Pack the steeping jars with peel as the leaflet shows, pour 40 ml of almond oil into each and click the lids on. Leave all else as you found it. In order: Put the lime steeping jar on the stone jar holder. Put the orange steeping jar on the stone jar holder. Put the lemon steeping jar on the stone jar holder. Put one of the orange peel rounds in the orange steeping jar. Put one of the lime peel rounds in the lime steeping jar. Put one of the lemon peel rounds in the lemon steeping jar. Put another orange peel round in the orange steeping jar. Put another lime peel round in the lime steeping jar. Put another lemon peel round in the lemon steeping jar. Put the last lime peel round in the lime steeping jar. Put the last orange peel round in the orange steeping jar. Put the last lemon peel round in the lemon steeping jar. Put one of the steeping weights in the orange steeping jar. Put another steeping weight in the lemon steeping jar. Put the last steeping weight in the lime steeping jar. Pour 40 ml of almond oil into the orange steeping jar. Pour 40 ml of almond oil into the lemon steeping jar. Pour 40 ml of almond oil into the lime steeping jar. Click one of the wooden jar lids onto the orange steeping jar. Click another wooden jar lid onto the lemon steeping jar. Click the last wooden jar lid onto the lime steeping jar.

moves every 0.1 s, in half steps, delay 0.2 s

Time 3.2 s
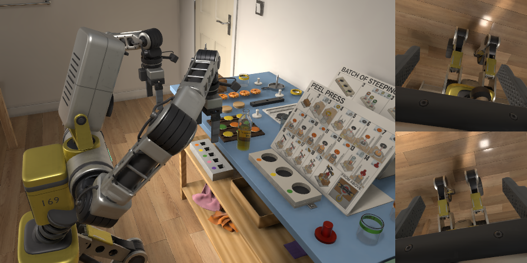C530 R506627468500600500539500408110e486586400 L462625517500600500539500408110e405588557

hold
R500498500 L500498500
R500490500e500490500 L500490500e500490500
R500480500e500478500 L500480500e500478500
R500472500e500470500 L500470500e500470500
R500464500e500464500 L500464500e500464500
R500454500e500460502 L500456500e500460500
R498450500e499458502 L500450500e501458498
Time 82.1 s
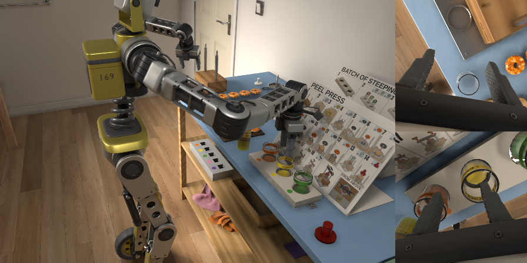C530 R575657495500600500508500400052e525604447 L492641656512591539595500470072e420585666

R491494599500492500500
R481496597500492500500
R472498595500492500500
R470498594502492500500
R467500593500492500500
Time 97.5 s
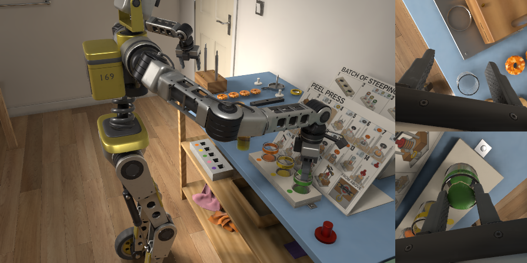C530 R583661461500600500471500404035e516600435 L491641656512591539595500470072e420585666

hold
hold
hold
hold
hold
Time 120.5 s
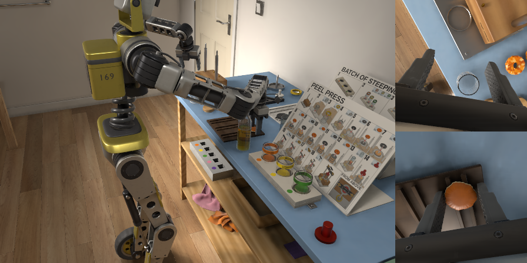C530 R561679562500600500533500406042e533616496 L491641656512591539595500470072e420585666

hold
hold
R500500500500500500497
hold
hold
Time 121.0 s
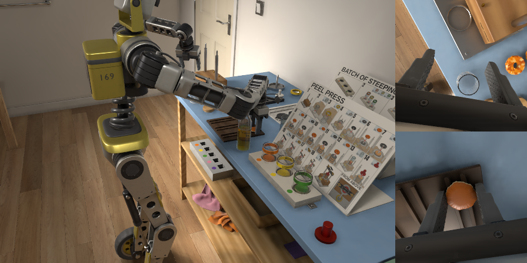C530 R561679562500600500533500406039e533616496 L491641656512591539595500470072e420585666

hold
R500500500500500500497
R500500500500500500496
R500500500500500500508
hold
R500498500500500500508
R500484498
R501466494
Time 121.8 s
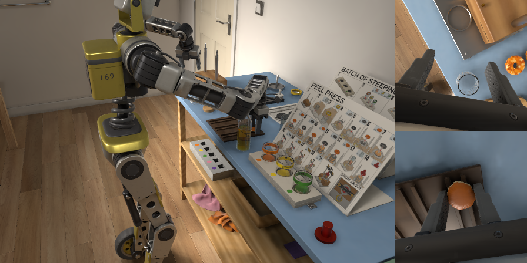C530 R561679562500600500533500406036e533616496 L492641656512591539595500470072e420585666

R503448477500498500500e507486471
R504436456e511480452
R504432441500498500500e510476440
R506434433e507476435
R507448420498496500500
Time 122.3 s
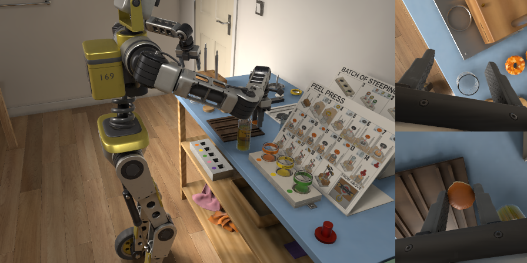C530 R561666555500600501534501406035e535613489 L492641656512591539595500470072e420584666

R507466410
R508482405
R507496403500498502500
R507504403500496502500
R507508403
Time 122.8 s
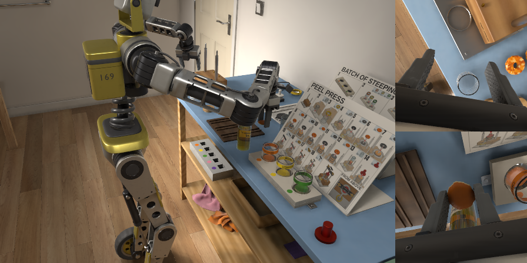C530 R564656529500600500536500407035e533607463 L492641656512591539595500470072e420585666

R507514410498498500500
R506518422
R504520448500498500500
R503520472
R501514489
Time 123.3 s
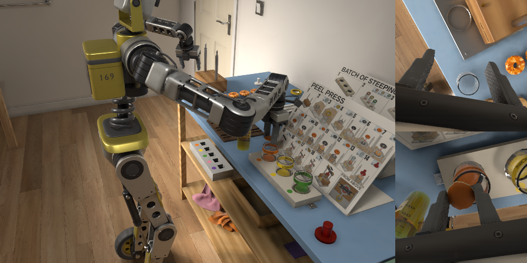C530 R565660507500600500539500408035e525604447 L491641656512591539595500470072e420585666

R501504498
R500500500
hold
R500500500500500500517
hold
R500502498
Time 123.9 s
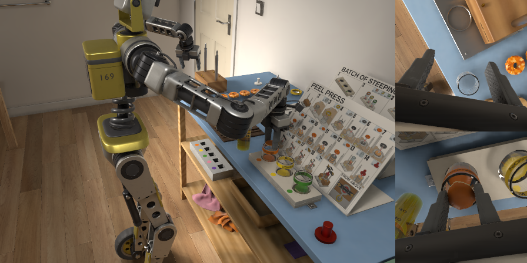C530 R566661505500600500539500408035e524605446 L491641656512591539595500470072e420585666

hold
hold
hold
R498490507
R496478517500500498500
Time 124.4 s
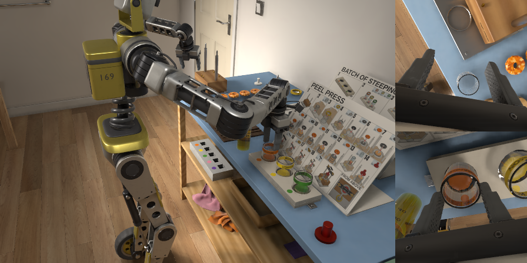C530 R565661505500600500539500408052e524605446 L492641656512591539595500470072e420585666

R493478545
R487482573501502498500
R483486589501502496500
R482488595501502496500
R481492597501502496500
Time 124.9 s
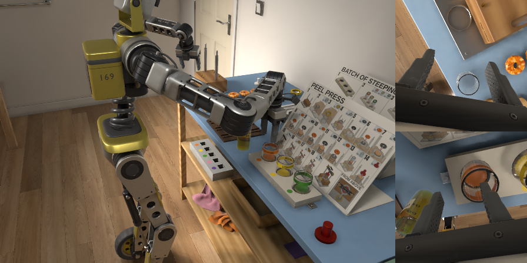C530 R563657517502600501538500407052e529606455 L492641656512591539595500470072e420585666

R481496599503502495500
R483498597
R483498597501502498500
R481500597501502496500
R481502599502502493500
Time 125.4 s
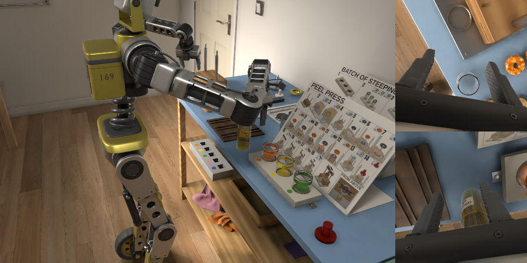C530 R558655544505600502536500407052e535608477 L492641656512591539595500470072e420585666

R481508597503502495500
R483512597503502495500
R484520595e485512588
R482530593503500495500
R482538587503502495500
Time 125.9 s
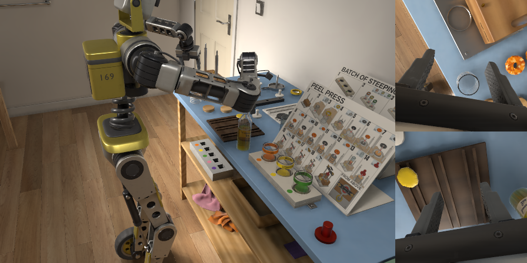C530 R553657569509600503534499406052e536609496 L492641656512591539595500470072e420585666

R486538576503502495500
R489532556
R493522537501500498500
R498512519
hold
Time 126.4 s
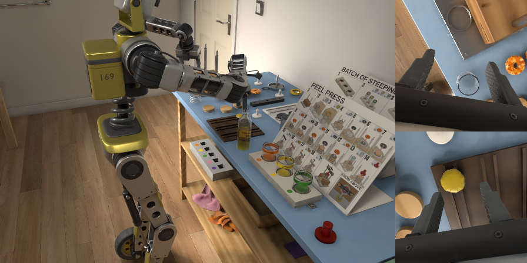C530 R549666592513599504533500406052e528611519 L491641656512591539595500470072e420585666

R500500500
hold
R500502500
R502512500
R504524501
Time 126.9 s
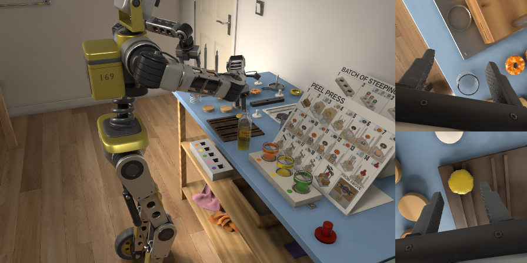C530 R548667593514599504533500406052e528611520 L492641656512591539595500470072e420585666

R504534501
R504538501
R504534501
R502528501500500500497
R500518500500500500496
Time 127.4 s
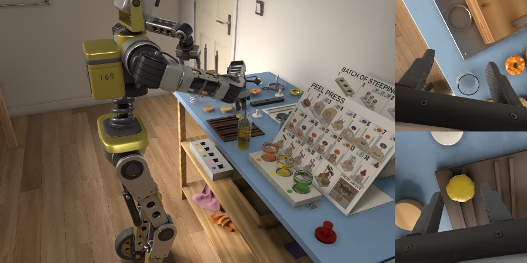C530 R549674593513599504533500406052e526614521 L491641656512591539595500470072e420585666

R500508500500500500497
R502504500
R500502500500500500497
hold
R500502500500500500497
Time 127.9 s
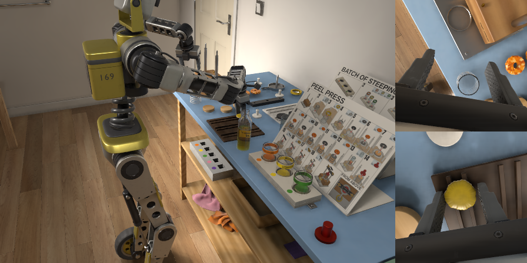C530 R550679593513599504533500406043e525615522 L491641656512591539595500470072e420585666

hold
hold
R500500500500500500497
hold
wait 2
R502500500500500500497
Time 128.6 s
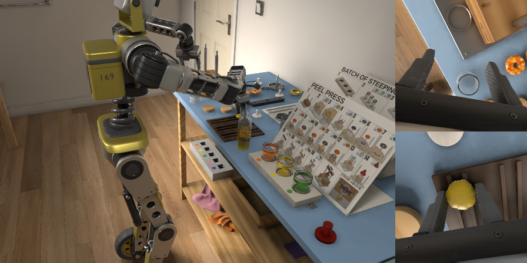C530 R550679593513599504533500406039e525615522 L491641656512591539595500470072e420585666

R502500500500500500496
R500500500500500500508
hold
R500502500500500500508
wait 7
R501484496
R503468489
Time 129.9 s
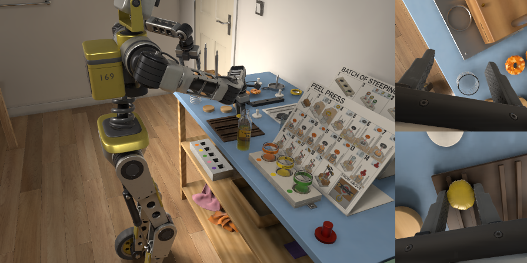C530 R550679593513599505533500406036e525615522 L491641656512591539595500470072e420585666

R508454465500502500500
R511446437e533494432
R518444421500502500500
R518444415500504500500
R519448409
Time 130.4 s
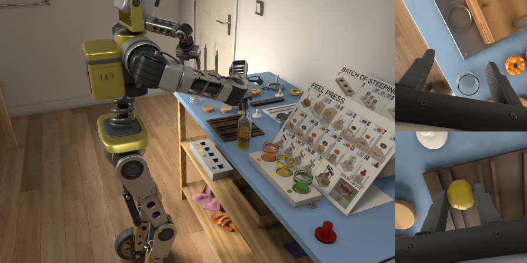C530 R551669586514599505533500405036e530613512 L491641656512591539595500470072e420585666

R520456405499504502500
R521470402
R523482400
R522492396500504500500e492498407
R522496396e484500409
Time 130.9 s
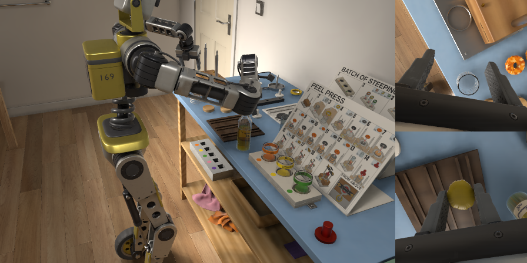C530 R557656560514599504529500404036e536609488 L492641656512591539595500470072e420585666

R522500398498502500500
R522502398498504500500
R522500398
R522500398500502500500
R522504398500504502500
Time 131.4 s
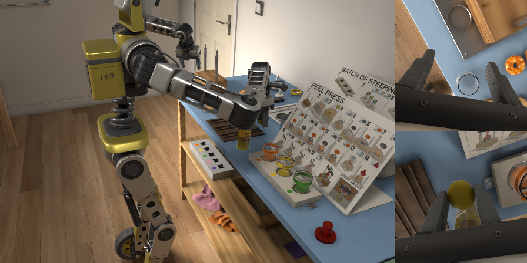C530 R563655532514599503527500404036e532607462 L492641656512591539595500470072e420584666

R522506398
R522508398500504500500
R522510398
R521512402
R519514411500504500500
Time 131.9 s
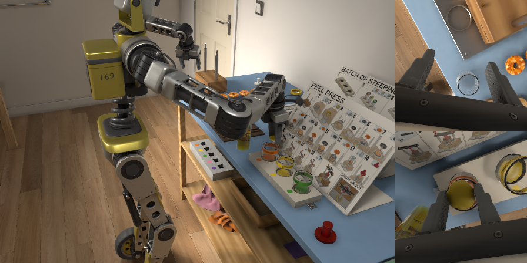C530 R570657503514599504524500403036e521602442 L492641656512591539595500470072e420584666

R514516439
R508518467
R503512487
hold
hold
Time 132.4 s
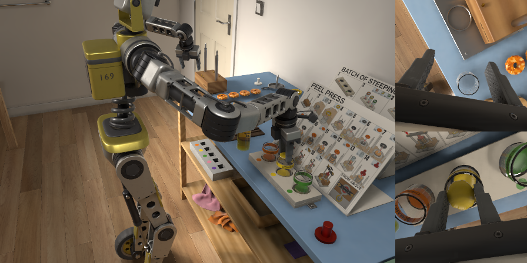C530 R574661483514599503522500402036e514599433 L491641656512591539595500470072e420584666

R500500500500500500516
hold
R500502500
hold
hold
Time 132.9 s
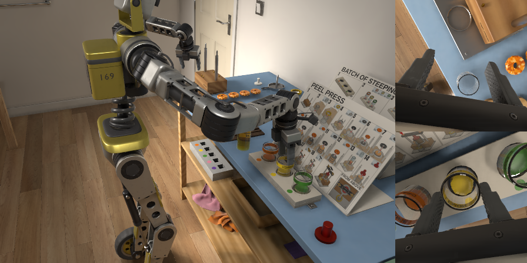C530 R574661483514599503522500402052e513599433 L492641656512591539595500470072e420584666

hold
hold
R496486501
R491472504
R474458511500504500500
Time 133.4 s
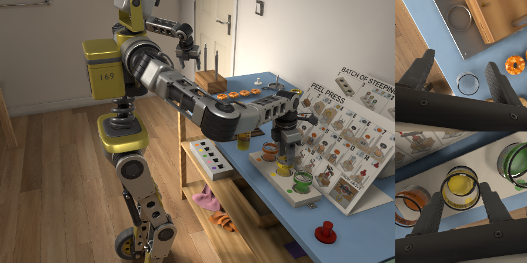C530 R574661483513599503522500402052e514599433 L492641656512591539595500470072e420584666

R455448519500506500497
R444440524500506500500
R441436527500508500497
R439436527498508500500
R438436525499506502497
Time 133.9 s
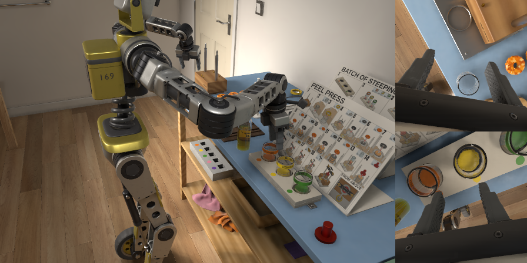C530 R563647487514599503518500402046e511595430 L491641656512591539595500470072e420584666

R442440525500506502500
R448444523500506502497
R459458518500506502500
R474472513500504502497
R487486507
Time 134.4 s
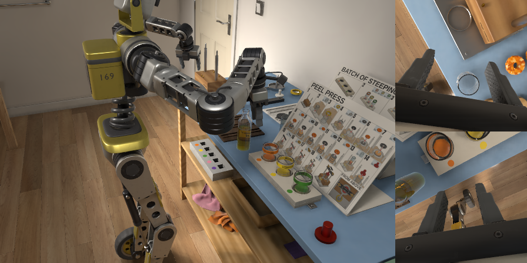C530 R548631494514599501511500401040e510591429 L491641656512591539595500470072e420584666

hold
hold
hold
B500500501
B500500506
B500500514
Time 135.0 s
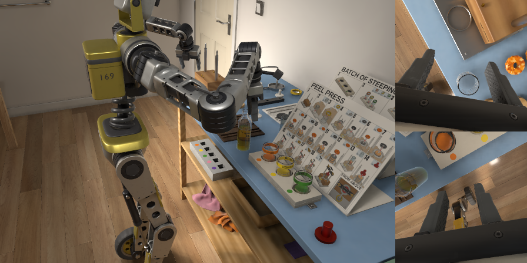C530 R545628495514599501510500400037e511591430 L491641656512591539595500470072e420584666

B500500522
B500500528
L498500500 B500500535
B500500541
R500500502 B500500547
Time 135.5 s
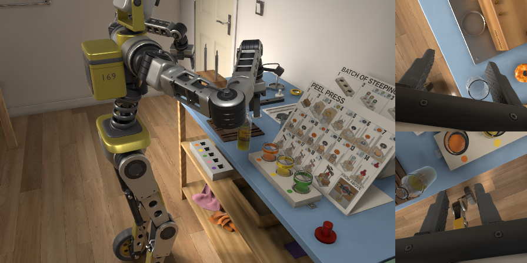C530 R548628504514599502518500402037e518591435 L482641660509591540597500477072e412584665

B500500553
B500500559
L498500500 B500500564
B500500568
B500500571
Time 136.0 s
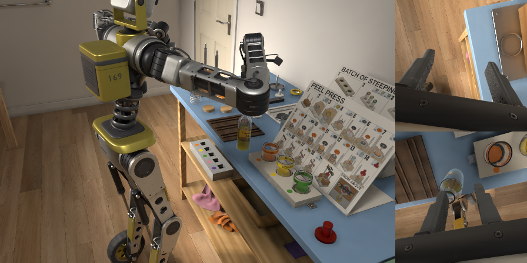C530 R552628531513599505540500408037e540591458 L452641668500591541600500500072e381584656

B500500574
B500500577
B500500580
R498500500 B500500581
B500500582
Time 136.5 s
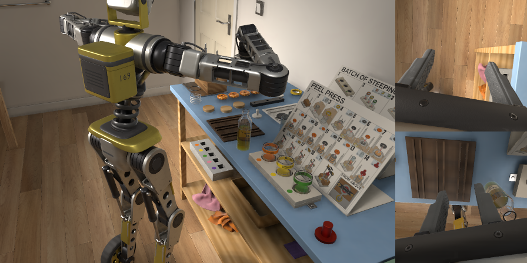C530 R549628562511599508562500421037e555591484 L417641668489591540597500526072e355584640

R500500500 B500500582
B500500581
B500500580
B500500578
B500500576
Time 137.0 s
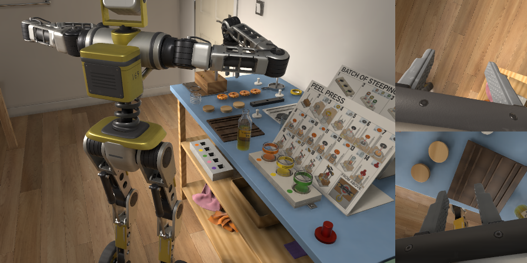C530 R533628600507599512585500447037e565591533 L373641654477591534582500557072e322584603

B500500573
B500500569
B500500565
B500500560
B500500555
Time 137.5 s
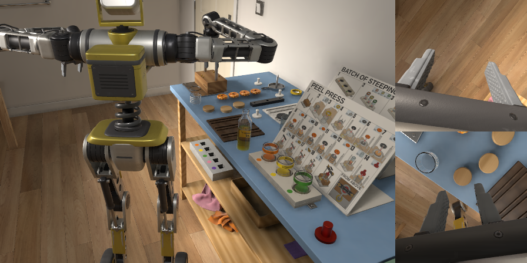C530 R512628624504599513596500473037e561591569 L342641633468591526563500578072e307584570

B500500549
B500500543
R502500500 L500500502 B500500537
B500500531
B500500524
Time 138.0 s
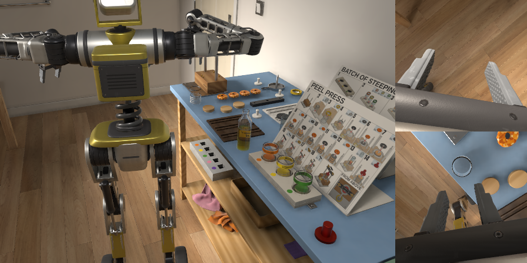C530 R496628636502599514599500489037e554591588 L327641616464591520549500587072e303584550

B500500516
R501500498 L502500501 B500500509
B502500502
B511500495
B525500488
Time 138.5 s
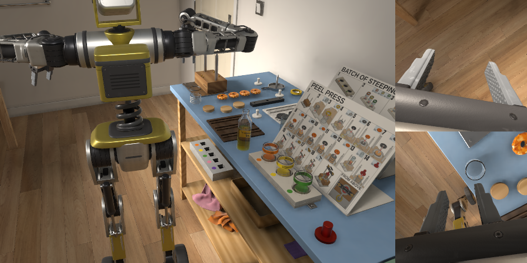C530 R489628640501599514600500496037e550591598 L322641609463591518543500590072e303584539

B538499482
B549499477
B556499473
B559499472
R500500502 B557498472
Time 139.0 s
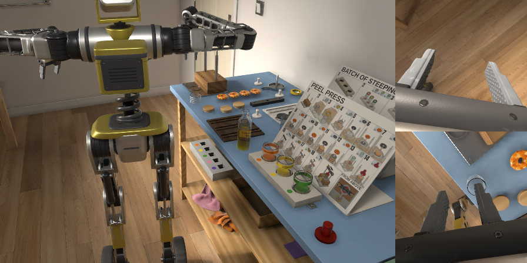C530 R493628657502599514599500489037e550591610 L324641639464591520549500587072e299584571

B552498474
B544499478
B534500484
B520500491
hold
